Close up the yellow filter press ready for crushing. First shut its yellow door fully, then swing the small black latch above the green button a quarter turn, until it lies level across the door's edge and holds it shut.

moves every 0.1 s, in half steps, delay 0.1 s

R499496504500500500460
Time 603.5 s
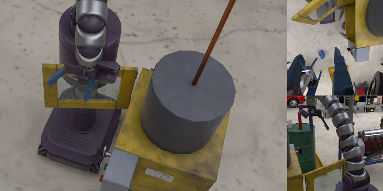C556 R500820453500600499596500471116e500746510

R492498517498498498460
R481498537495498497460
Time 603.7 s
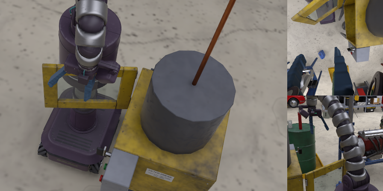C556 R500820454500600499596500472097e500745512

R466496561494496497460
R456496579491494495460
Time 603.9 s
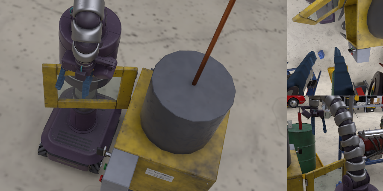C556 R498821458501600497596498473067e499744516

R450500590491492495460
R448502592489492495460
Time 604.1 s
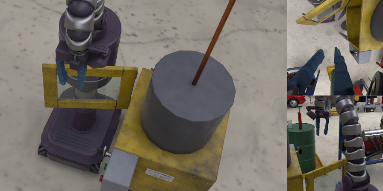C556 R491821470504600492597494476024e493738533

R448506594489490493476
R449508596489490491500
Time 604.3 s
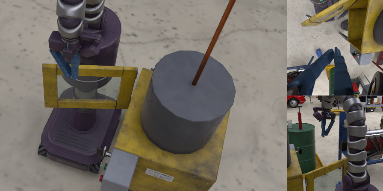C556 R485823480508599487598490481000e487737547

R448512594489490491500
R448516594487488494500
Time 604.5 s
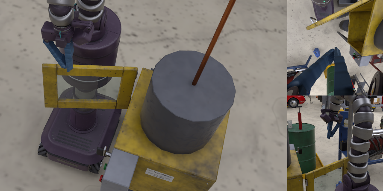C556 R481824487511598483598486484000e484737553

R450522594487486492500
R452528589484486490500
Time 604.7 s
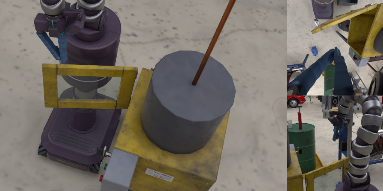C556 R476827498515596478598482490000e476738568

R455532585484486490500
R463536572484484490500
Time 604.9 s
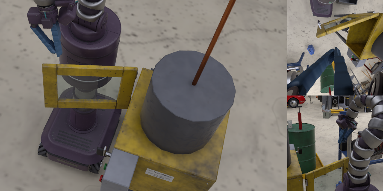C556 R469832509522593470597477499000e464747588

R467542565484484488500
R469546555484484488500
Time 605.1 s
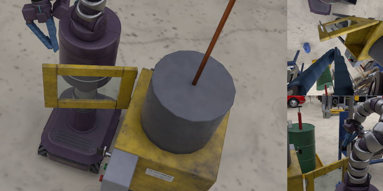C556 R465837516528589464596472507000e458757600

R476548546484482488500
R483552537482482488500e468574545
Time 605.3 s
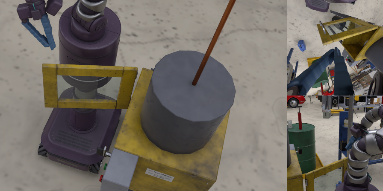C556 R463841520533586461594470514000e455763604

R486554528482482488500e476548528
R491558519480482487500e466538515
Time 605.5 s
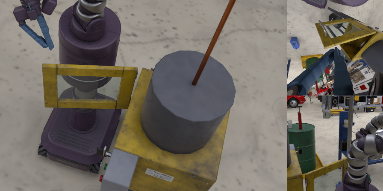C556 R461847524541580456591466523000e452773610

R496560513478482487500e455544508
R499558506478480487500e448552503
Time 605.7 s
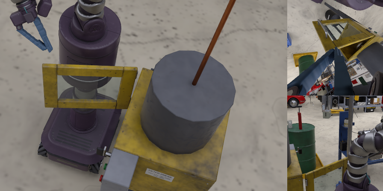C556 R460857526551571452586463535000e445782613

R500552500478482489500e445552496
R502546498483486492500e450546491
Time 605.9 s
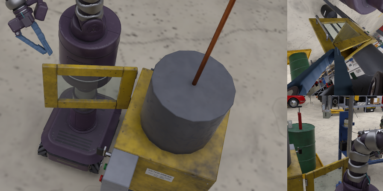C556 R460861526557565450582461543000e441785613

R504534497487488494500e460534487
R504520497492492497500e474514487
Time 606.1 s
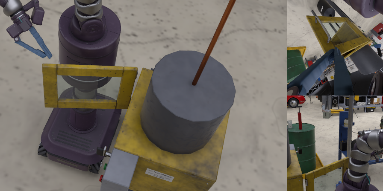C556 R460867526563558449577461551000e433794612

R504510497e489504491
hold
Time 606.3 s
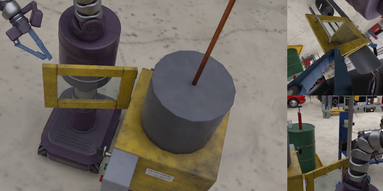C556 R460869525565556448575462553000e431795612

hold
R502498502500500502500
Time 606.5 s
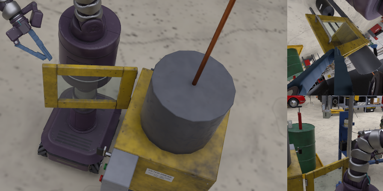C556 R460869525564557449576462553000e431794611

R501498496
R503496477498498500500e486488474
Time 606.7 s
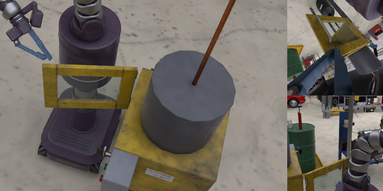C556 R460869525564557449576463553000e431794611

R504496455496496501500e475484451
R507498434494496503500e473482433
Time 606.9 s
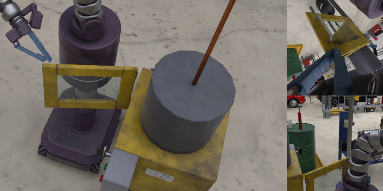C556 R460868520565556449575463555000e428793606

R513498419493496505500e475480419
R519500406491496505500e478486412
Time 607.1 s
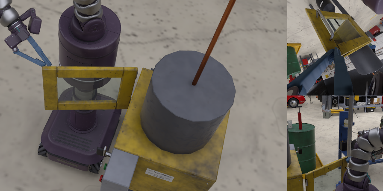C556 R461868511566556450574466558000e425790596

R525500402490496503500e484490411
R533500401491498505500e492500416
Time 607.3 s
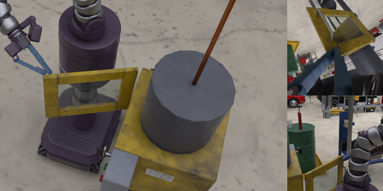C556 R463868503567555450573468561000e424790591

R539498406489498506500e498512430
R548496409487498506500e503518437
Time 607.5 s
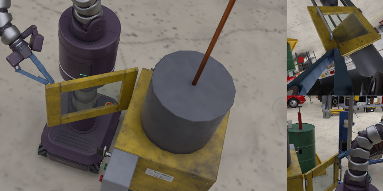C556 R467869492567555450572470563000e422789580

R557496413487498506500e510516438
R566496420488498504500e515508435
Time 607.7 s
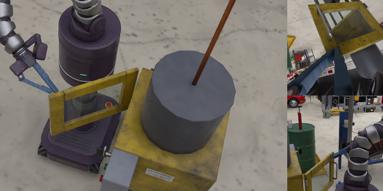C556 R472869482567554449570474566000e422791571

R573496427488498504500e519508435
R580498432486498504500e522512442
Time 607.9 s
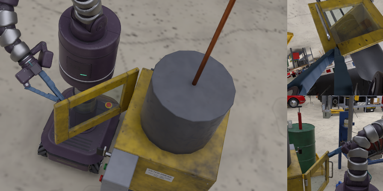C556 R480869474568553449569478569000e424791563

R585496442486498504500e524520452
R592496451487498506500e528520456
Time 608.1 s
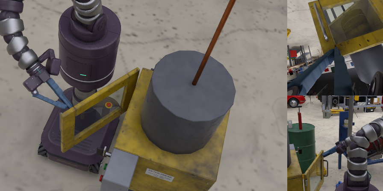C556 R490869465568552448568483571000e428793552

R601496458486496504500e532516451
R598498466486496504500
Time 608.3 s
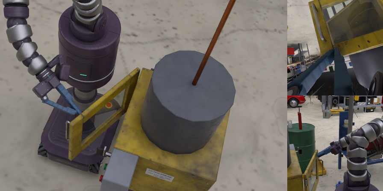C556 R498869461568551448567486573000e430794549

R597498470487496506540
R590496479488498504540e532522467
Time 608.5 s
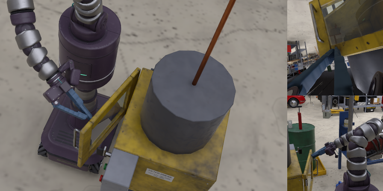C556 R511869456569550447565492576000e436796541

R581496487490498501540e528520472
R565498487490498503540
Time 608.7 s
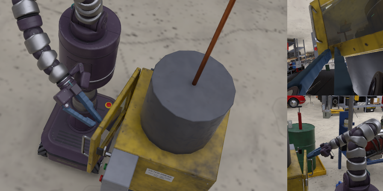C556 R518869454569549446564494577024e437797539

R551496491492498503540
R538496495494498501540
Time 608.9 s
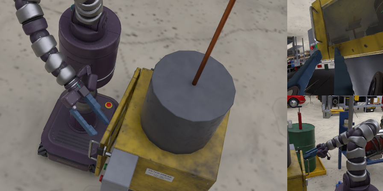C556 R526869452569548445563498578068e441799535

R530496498496498501540
R518498498498498500528
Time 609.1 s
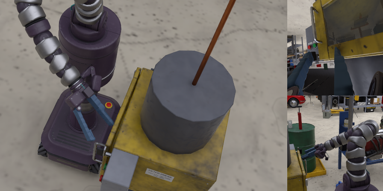C556 R528869452569547445563499578098e442800534

R512498498
R506498499498500500500
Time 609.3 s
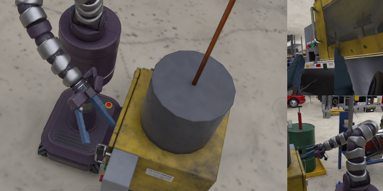C556 R530869452569547446562499579116e443800533

hold
hold
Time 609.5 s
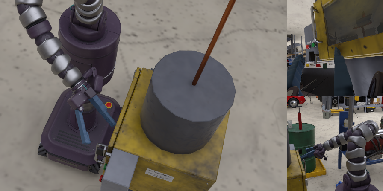C556 R530869452569547445562500578116e443801533

R490498497494498503500
R474498489487496506500e486506504
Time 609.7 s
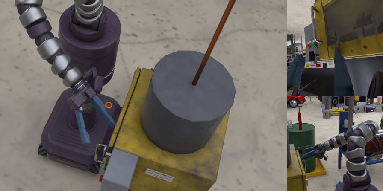C556 R529869452569547445562501579116e443801533

R461500465481494509500e488504489
R454504442479492511500e492508469
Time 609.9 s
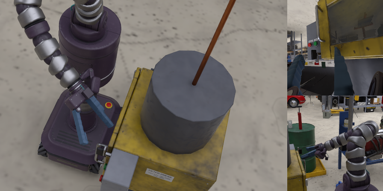C556 R526869449569545444560507580116e441802534

R460508427477494511500
R471512423477496511500
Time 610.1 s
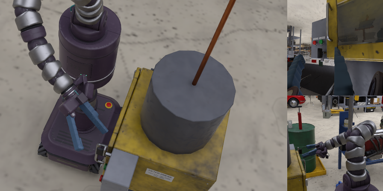C556 R521870442570544444556515581116e441802530

R480516430479498511500
R488520443483498508500
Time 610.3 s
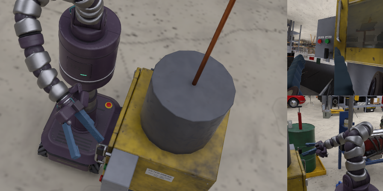C556 R518872432570542442552526581116e442806522

R489518453489502506500
R492514459
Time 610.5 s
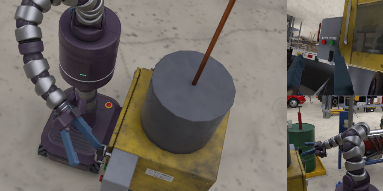C556 R516874426570541441550530581116e444808518

R493508467
R492506471
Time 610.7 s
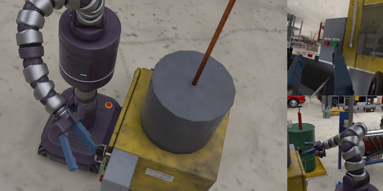C556 R516875424570541441550531581116e445808516

R492504473
R492498475
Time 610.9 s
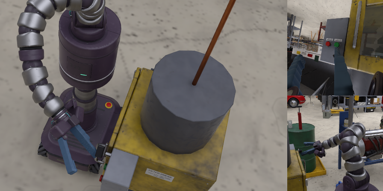C556 R515876420569541441551531580116e447809512

R498490484
R499484492
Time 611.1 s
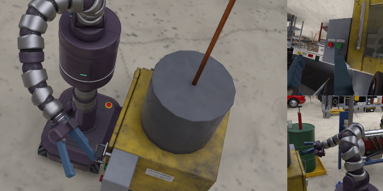C556 R514876418569541440551531580116e447809511

R499482496
R500480498
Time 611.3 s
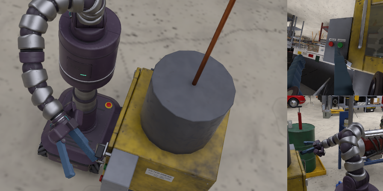C556 R514875417568541440551531580116e448808511

Re503470481
Re505466475
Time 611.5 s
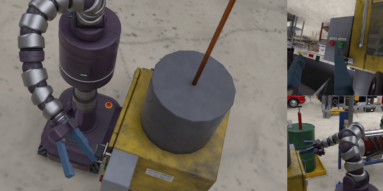C556 R514874417568541440552531580116e448805510

hold
hold
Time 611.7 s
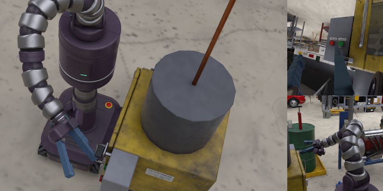C556 R514874417568541440552531580116e448803508

hold
R497498506
R487504512
